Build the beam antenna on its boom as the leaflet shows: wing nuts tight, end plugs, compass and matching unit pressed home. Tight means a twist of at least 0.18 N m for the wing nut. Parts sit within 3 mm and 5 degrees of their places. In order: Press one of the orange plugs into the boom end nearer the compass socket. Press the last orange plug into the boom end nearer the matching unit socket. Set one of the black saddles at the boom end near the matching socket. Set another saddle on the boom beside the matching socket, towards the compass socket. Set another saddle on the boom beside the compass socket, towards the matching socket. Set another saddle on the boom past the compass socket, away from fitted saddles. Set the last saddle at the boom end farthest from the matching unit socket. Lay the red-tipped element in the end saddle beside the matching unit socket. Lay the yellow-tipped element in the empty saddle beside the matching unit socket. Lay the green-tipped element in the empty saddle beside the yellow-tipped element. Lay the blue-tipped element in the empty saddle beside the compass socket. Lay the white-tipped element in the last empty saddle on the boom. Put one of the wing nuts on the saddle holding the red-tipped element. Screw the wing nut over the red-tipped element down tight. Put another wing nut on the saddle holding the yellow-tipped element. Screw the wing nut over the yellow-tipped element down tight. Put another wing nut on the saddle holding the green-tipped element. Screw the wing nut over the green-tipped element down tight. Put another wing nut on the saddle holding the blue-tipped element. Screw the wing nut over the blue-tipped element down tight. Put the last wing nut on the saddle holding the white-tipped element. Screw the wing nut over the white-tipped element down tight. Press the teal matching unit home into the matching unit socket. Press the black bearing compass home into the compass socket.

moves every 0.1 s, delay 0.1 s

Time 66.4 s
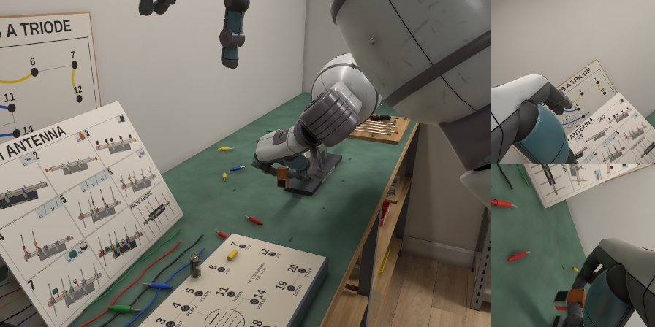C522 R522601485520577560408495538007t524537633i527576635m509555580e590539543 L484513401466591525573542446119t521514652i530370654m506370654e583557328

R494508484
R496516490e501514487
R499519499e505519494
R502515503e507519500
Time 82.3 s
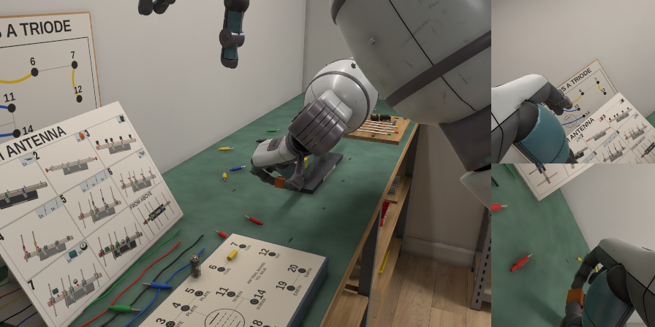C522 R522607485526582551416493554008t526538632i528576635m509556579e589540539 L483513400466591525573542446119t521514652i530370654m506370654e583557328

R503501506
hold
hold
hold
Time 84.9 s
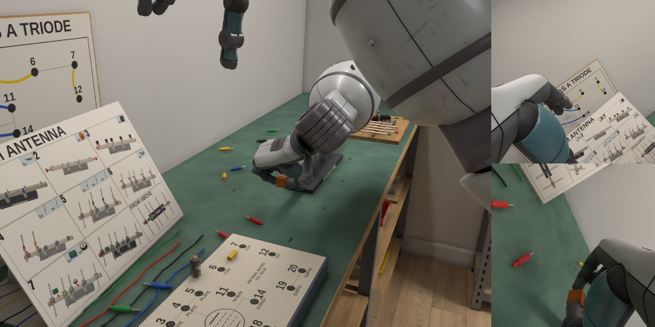C522 R522607486522581553412493547008t525537632i527575635m509556579e591542543 L483513400466591525573542446119t521514652i530370654m506370654e583557328

R502501508
hold
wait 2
R501502503t500508497i501492496
R500501499t500501500i500499500
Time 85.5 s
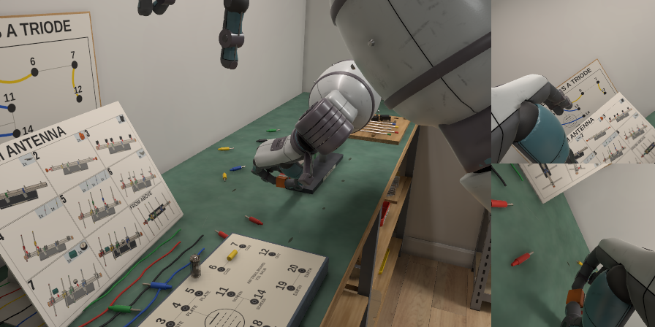C522 R522607486522581554412493547008t526537632i527575635m509556579e591542543 L483513400466591525573542446119t521514652i530370654m506370654e583557328

R499501497499499500500t500499500i500501500
R499501496
R499501497t500498500
R499500498500499500500i500500499
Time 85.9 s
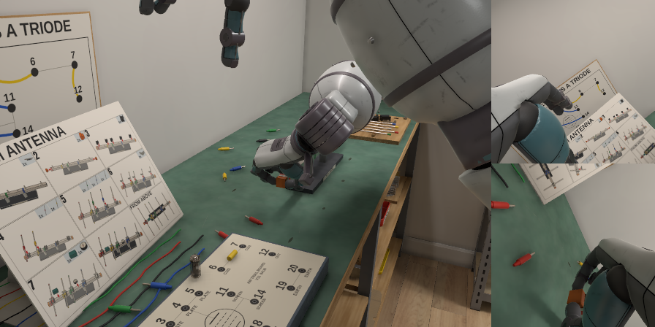C522 R522608485522582553412494546011t525536633i527578635m509556579e591542542 L484513401466591525573542446119t521514652i530370654m506370654e583557328

Rt501496500i500502499
Rt501498500
Rt500499500i500502500
R500500500t499502500i499503500m500499504
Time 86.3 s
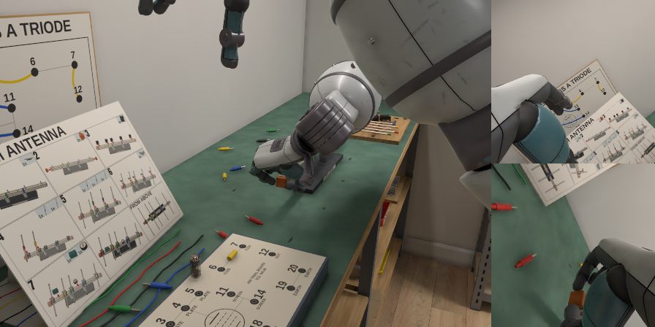C522 R522607484522582553411494546015t526532633i527579635m509556579e591542542 L483513400466591525573542446119t521514652i530370654m506370654e583557328

Rt498501501i499499501m500499514
Rt499504501i500496501m500499514
Rt499505500
Rt500505500i501495500
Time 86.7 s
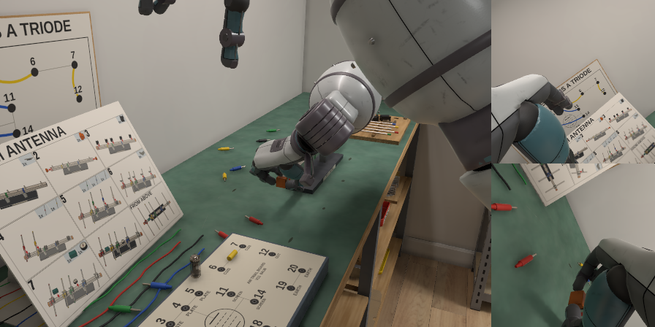C522 R521608484522582553411494546011t524535633i526578636m509554592e591542542 L483513400466591525573542446119t521514652i530370654m506370654e583557328

Rt500499499i500499499
Rt500503498i500495497m500500498
Rt501508496i501491495m500499496
Rt501512495i502488494
Ri502489495m500500496
R501500501t501511496i502488495m500500496
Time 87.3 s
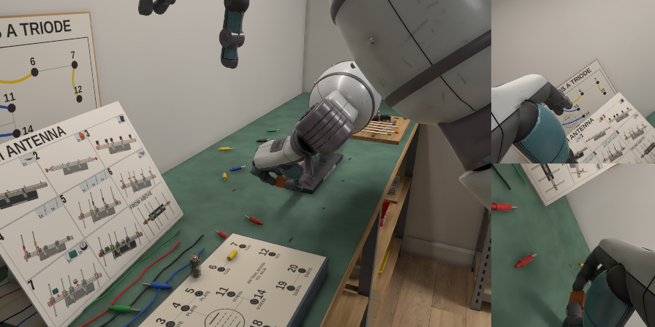C522 R521608485522582553411494546007t524537632i526576635m509553590e591542542 L483513401466591525573542446119t521514652i530370654m506370654e583557328

R501500502m500500496
R502500504m500500496
R503500505m500500496
R504500507
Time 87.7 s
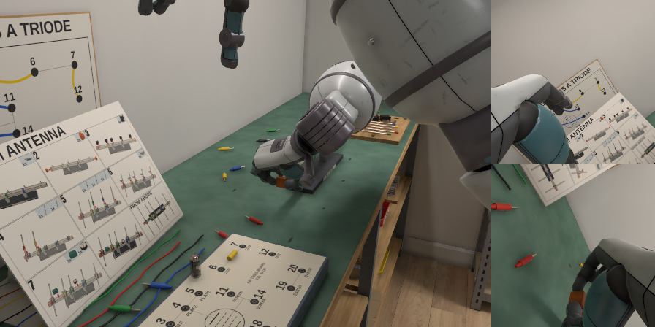C522 R521608485521582553411494545007t525538633i526577635m509554585e591542542 L483513400466591525573542446119t521514652i530370654m506370654e583557328

R504500507m500500496
hold
hold
Rm500502499
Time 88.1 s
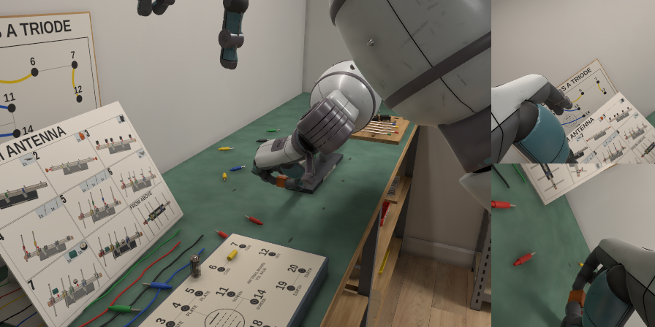C522 R522607485521582553411494545007t526538632i526577635m509554580e592542543 L483513400466591525573542446119t521514652i530370654m506370654e583557328

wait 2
R501501502t499505498i501493497
R500500499t499500500i500499500m500499500
R498497495t500499500i500501500
R496491491
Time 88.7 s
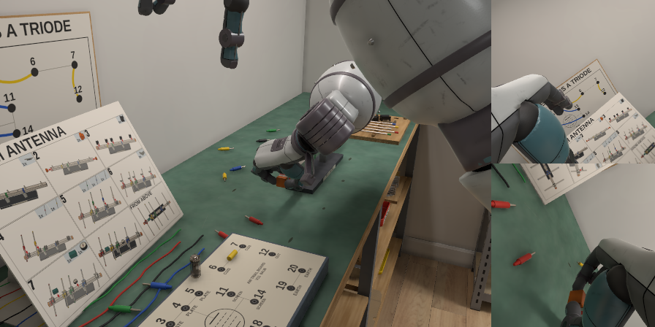C522 R522607485522582554411494546009t526537632i526577635m509556579e591543543 L483513400466591525573542446119t521514652i530370654m506370654e583557328

R495479489t500499500i500501500e493487492
R496467490t500498500i500501500e490475495
R498458495t499495501i499506500m500499506e488459501
R500457500t499491502i499509500m500498509e489452505
